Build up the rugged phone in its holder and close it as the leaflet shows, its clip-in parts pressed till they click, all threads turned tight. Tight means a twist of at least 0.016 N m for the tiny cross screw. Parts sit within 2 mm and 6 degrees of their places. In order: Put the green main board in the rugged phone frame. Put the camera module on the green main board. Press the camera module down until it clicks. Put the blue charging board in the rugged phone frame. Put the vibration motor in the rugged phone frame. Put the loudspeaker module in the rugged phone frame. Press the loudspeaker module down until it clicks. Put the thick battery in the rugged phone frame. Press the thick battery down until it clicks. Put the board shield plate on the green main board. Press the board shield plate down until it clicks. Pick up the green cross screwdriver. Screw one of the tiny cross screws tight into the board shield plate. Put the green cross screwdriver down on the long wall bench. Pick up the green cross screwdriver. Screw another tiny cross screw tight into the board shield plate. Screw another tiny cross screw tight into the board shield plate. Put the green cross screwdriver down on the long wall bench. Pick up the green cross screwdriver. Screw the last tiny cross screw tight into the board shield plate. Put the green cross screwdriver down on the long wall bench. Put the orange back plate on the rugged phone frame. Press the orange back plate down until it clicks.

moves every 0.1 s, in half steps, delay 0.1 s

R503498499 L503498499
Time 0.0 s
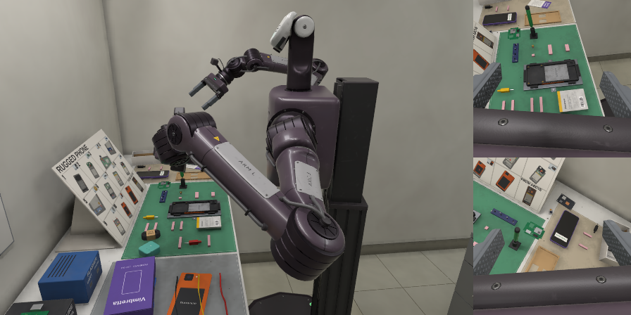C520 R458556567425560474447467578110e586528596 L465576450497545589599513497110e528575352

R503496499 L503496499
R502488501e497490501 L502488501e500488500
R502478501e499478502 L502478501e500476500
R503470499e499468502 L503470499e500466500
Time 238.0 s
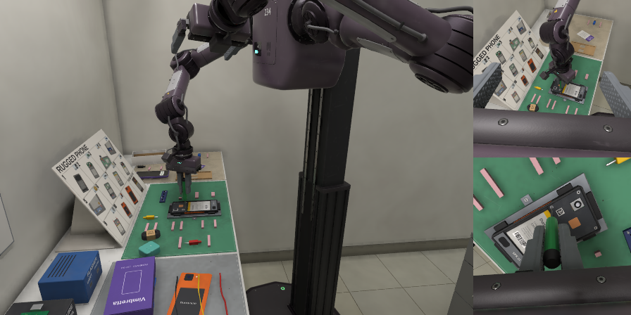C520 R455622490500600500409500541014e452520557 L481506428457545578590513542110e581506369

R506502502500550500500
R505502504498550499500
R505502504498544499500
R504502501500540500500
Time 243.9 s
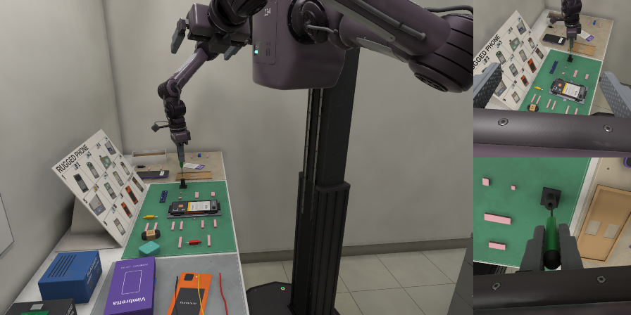C520 R443614548505600502461500592014e471503599 L480506428457545578590513542110e581506369

hold
hold
hold
R503504499
R503512499499500502500
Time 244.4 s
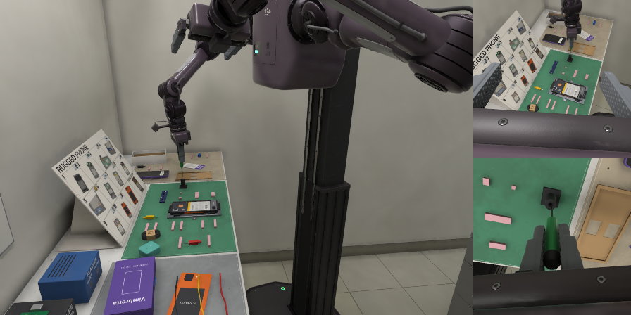C520 R443614548505600502461500592014e471503599 L481506428457545578590513542110e581506369

R504526501
R504536501
R502538501
R502534501
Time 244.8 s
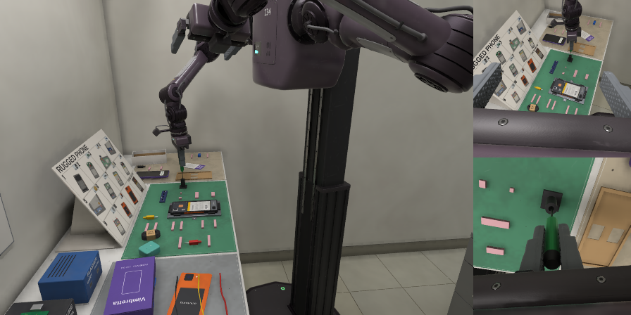C520 R443621548504600502461500592014e470506597 L481506428457545578590513542110e581506369

R500520500
hold
hold
R502498501500500500520
hold
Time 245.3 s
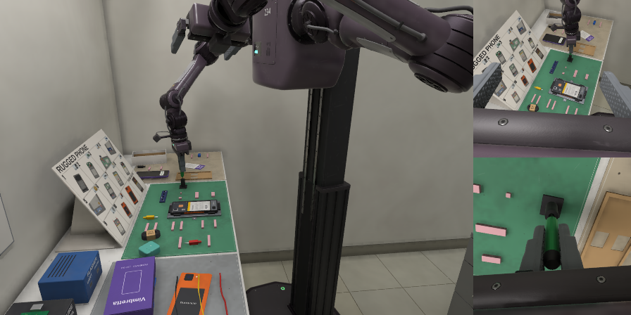C520 R443625548504600502461500592014e469507596 L481506428457545578590513542110e581506369

hold
hold
hold
hold
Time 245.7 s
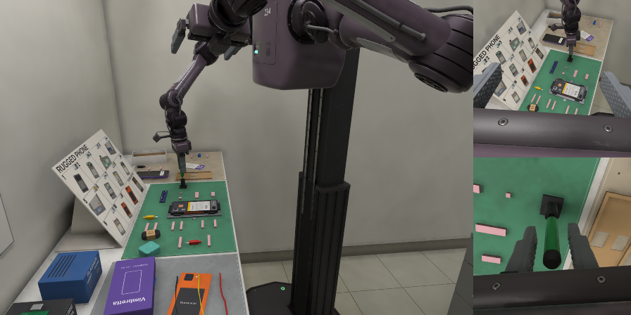C520 R443625548504600502461500592034e469507596 L481506428457545578590513542110e581506369

R502496501
R502480501
R502458501
R502440501
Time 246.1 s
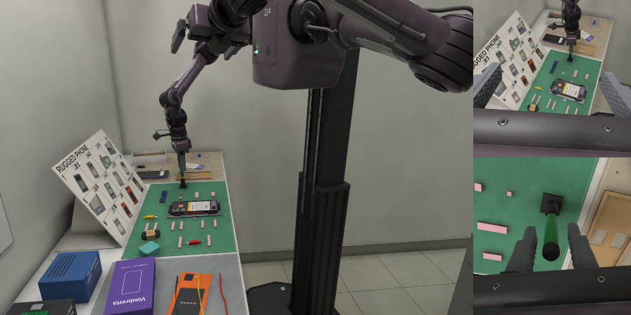C520 R443620548504600502461500592034e470505598 L481506428457545578590513542110e581506369

R502432501
R504444501
R502460501
R502480501
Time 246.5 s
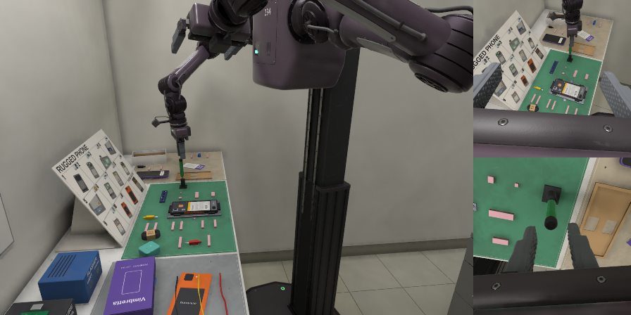C520 R443608548504600502461500592034e473500602 L481506428457545578590513542110e581506369

hold
hold
hold
R502498501
hold
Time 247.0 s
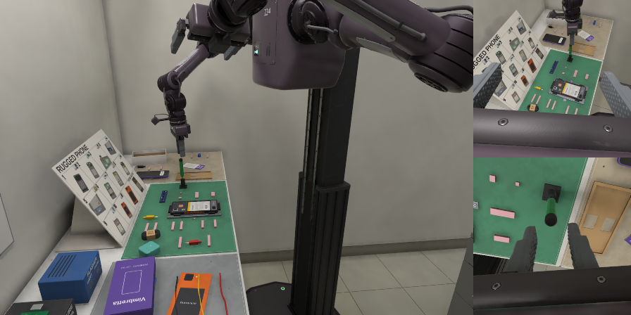C520 R443607548504600502461500592034e473500602 L481506428457545578590513542110e581506369

R502498501499496502503
R502500501499488502500
R500500500499480504509
R498498499496474505500
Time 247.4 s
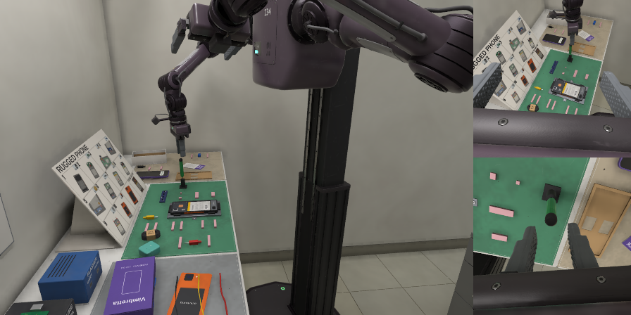C520 R443607548503600501453500588034e473500602 L481506428457545578590513542110e581506369

R499498502497474503511
R502498501499480504500
R502498501499488504500
hold
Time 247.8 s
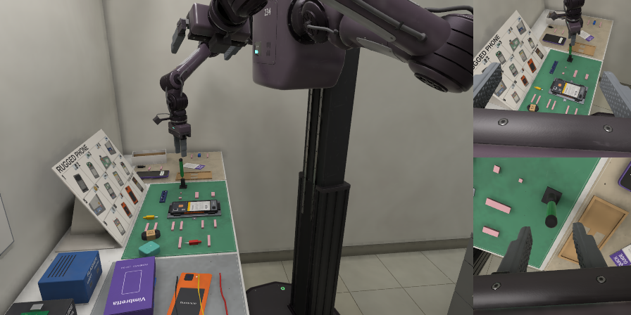C520 R443607548500600500440500580045e474499603 L481506428457545578590513542110e581506369

hold
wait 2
R499508497501500498500
R500520496501500496493
R501534496503500497500
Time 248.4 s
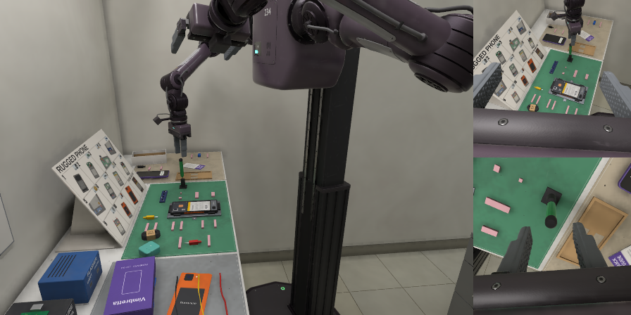C520 R442608548500600500440500580045e474499603 L481506428457545578590513542110e581506369

R501544498503500499484
R502550501
R504552501500500500495
R504544501
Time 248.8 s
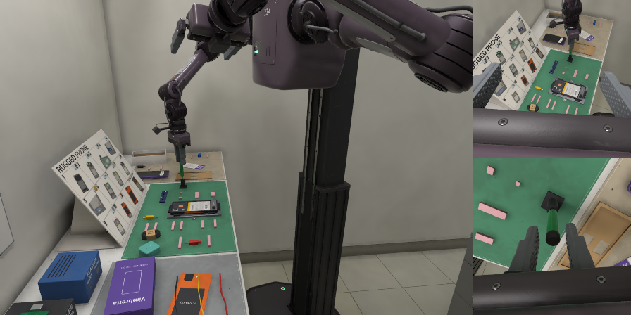C520 R442619547502600502440500580024e470506598 L481506428457545578590513542110e581506369

R502530501
R502514501
hold
hold
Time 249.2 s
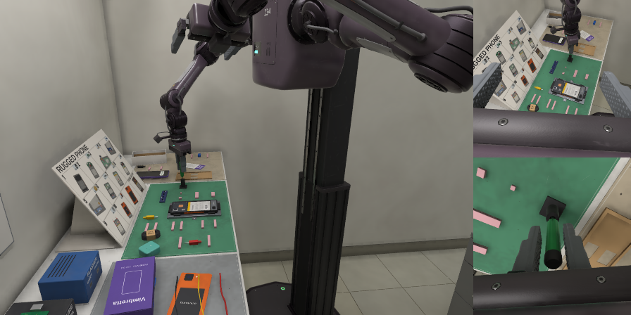C520 R442625547502600502440500580024e469508597 L481506428457545578590513542110e581506369

R502498501500500500476
hold
hold
hold
hold
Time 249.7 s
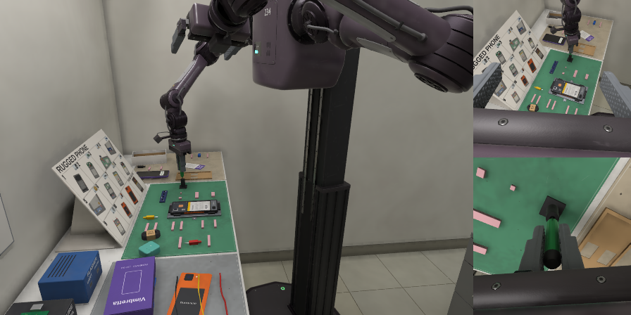C520 R442625547502600502440500580014e469508596 L481506428457545578590513542110e581506369

hold
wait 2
R501482498
R501464498
R498452499
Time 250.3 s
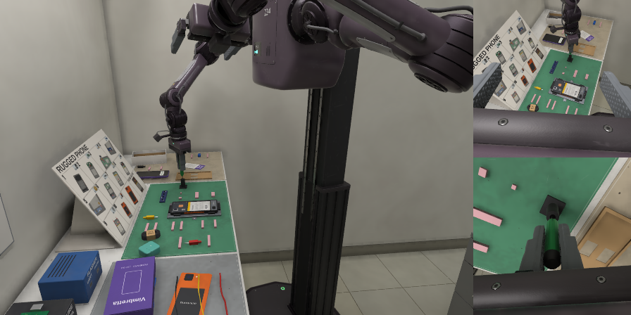C520 R442621547503600502440500580014e470506598 L481506428457545578590513542110e581506369

R496452499497500501500e503476510
R482468485497500503500
R468488471499500504500
R456504462499500504500
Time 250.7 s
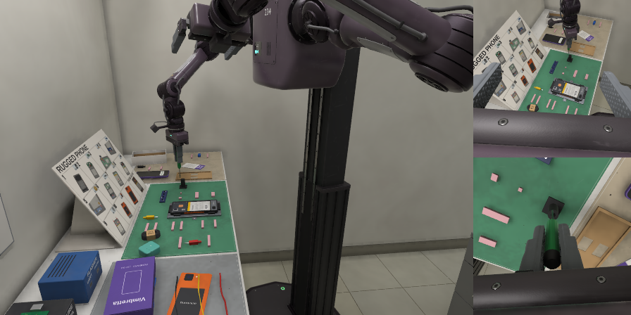C520 R438614544501600500440500580014e469504597 L481506428457545578590513542110e581506369

R450512458
R453512461
R463510469
R481510482
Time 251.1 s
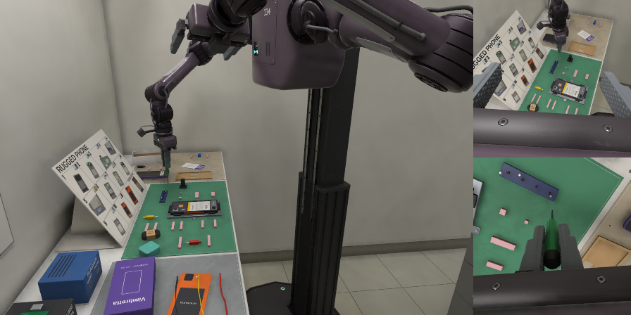C520 R427617535500600500440500580014e462508589 L480506428457545578590513542110e581506369

R496510494
R502508501
hold
hold
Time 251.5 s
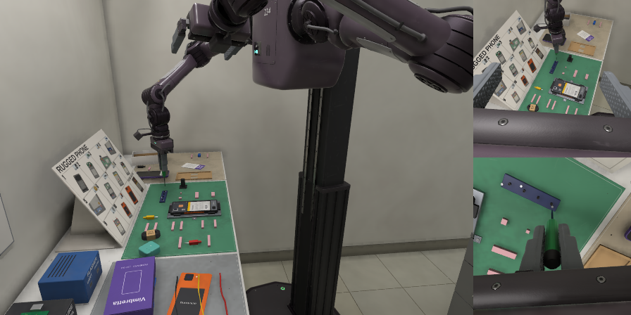C520 R427619534500600500440500580014e461509587 L481506428457545578590513542110e581506369

hold
R502506501500498500500
R502512501500494500500
R504512501
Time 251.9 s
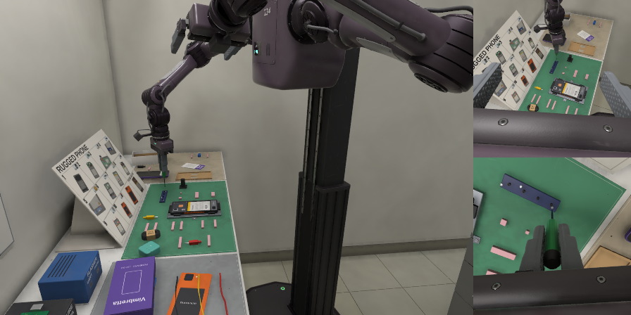C520 R427620534500600500438500579014e461510587 L481506428457545578590513542110e581506369

R502506501
R502504501500500500500
R502504501
R502506501
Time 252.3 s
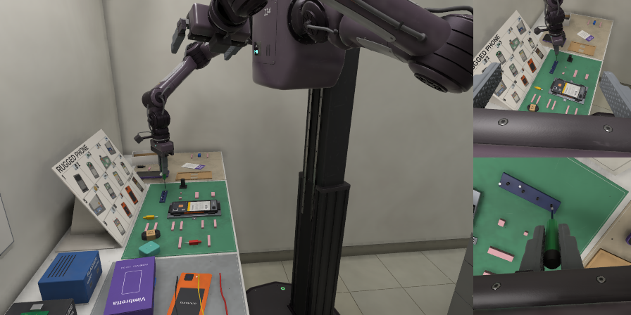C520 R427622534500600500438500578014e461511586 L481506428457545578590513542110e581506369

R500504500
R502502501
hold
hold
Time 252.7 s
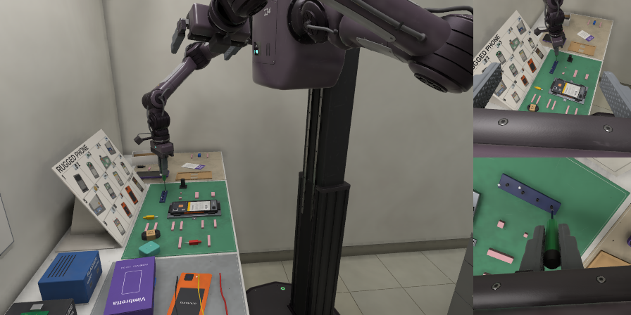C520 R427623534500600500438500578014e461511586 L481506428457545578590513542110e581506369

R502498501
hold
R502500501
hold
R502502501
R502502501
hold
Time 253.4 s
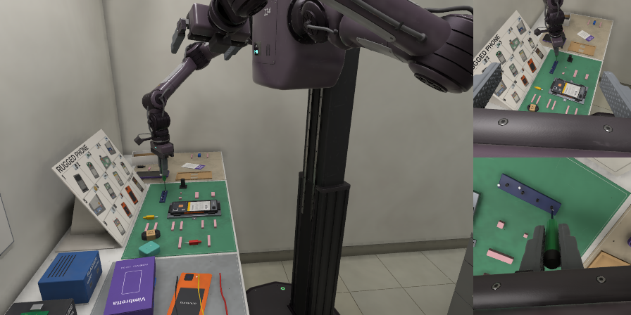C520 R427623534500600500438500578014e461511585 L481506428457545578590513542110e581506369

hold
hold
hold
R501478503
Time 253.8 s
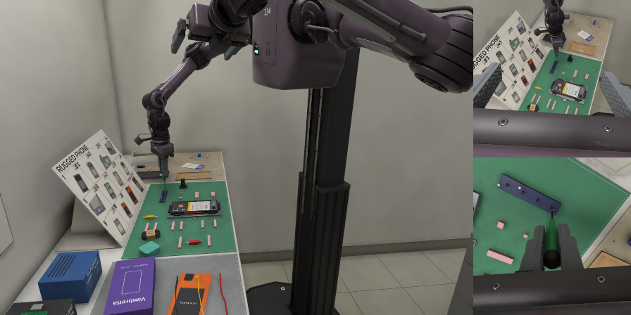C520 R427623534500600500438500578014e461511585 L481506428457545578590513542110e581506369

R501460503
R502468501
R502486501
hold
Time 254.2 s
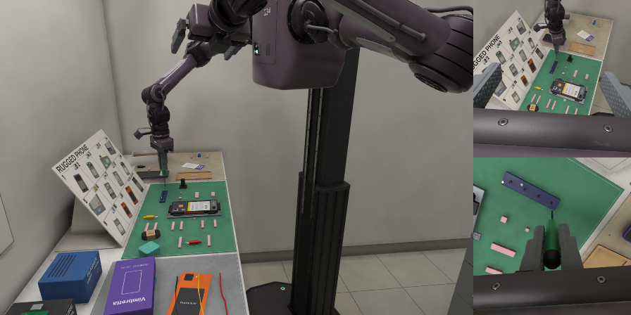C520 R427617534500600500438500578014e461509588 L481506428457545578590513542110e581506369

hold
hold
hold
R504498500
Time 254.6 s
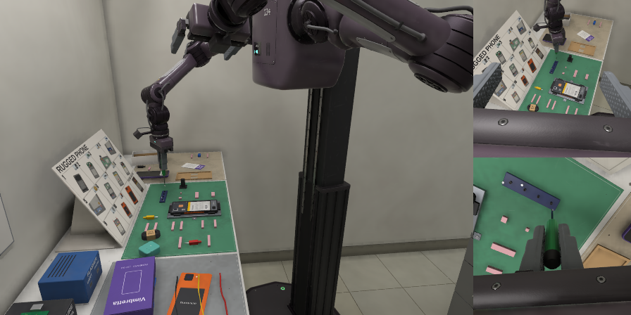C520 R427617534500600500438500578014e461509587 L481506428457545578590513542110e581506369

R506496496500496500500
R511490476500480500500
R518488453500460500500
R527490429500442500500e471502457
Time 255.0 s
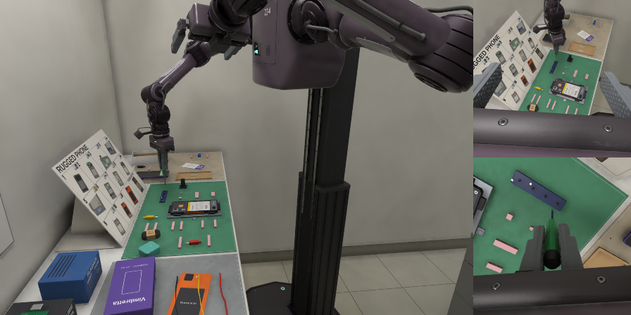C520 R429616529500600500426500567014e460509585 L481506428457545578590513542110e581506369

R534492410500430500500
R536494404500422500500
R538496403500420500500
R536496403500422500500
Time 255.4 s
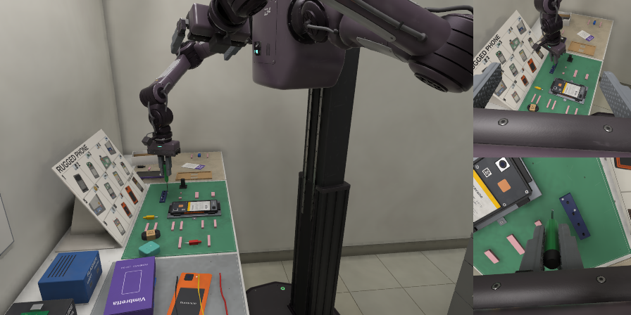C520 R436615508500600500401500515014e452511571 L481506428457545578590513542110e581506369

R537496407500424500500
R533496418499434502500
R526498435500446500500
R513504464498468499500
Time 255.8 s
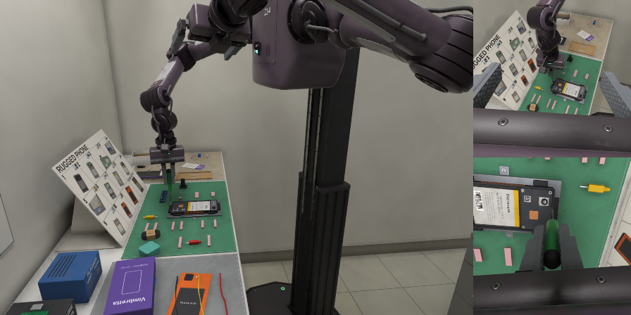C520 R443614489500600500407500464014e448512555 L481506428457545578590513542110e581506369

R504510491498488499500
R501508503
hold
hold
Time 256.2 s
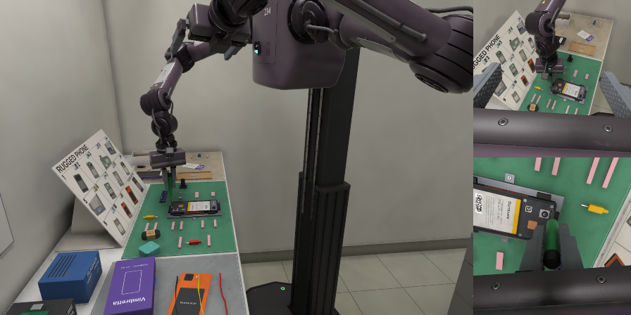C520 R443616488500600500409500459014e448512553 L481506428457545578590513542110e581506369

hold
R503506503
R502514505
R502514505
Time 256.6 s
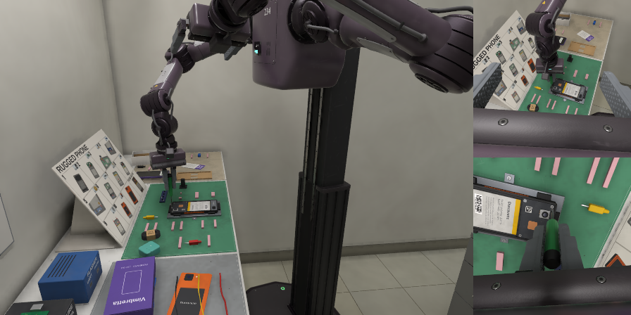C520 R443618488500600500409500459014e448513553 L481506428457545578590513542110e581506369

R501508503
R501506503
R501506503
R501504503
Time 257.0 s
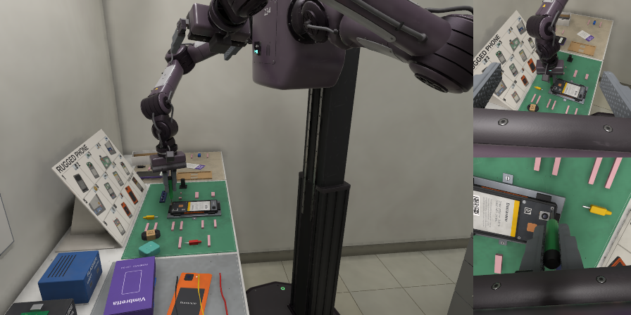C520 R443620488500600500409500459014e448514553 L481506428457545578590513542110e581506369

R501504503
hold
hold
hold
R503490503
